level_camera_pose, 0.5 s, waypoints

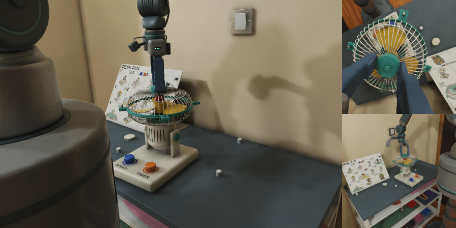R -52 197 851, 0 100 -1, -16 1 99, 49. Base. Camera 464, -1 33 94, 100 4 0
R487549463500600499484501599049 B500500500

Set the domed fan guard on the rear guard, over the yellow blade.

R487550463500600498483502599062
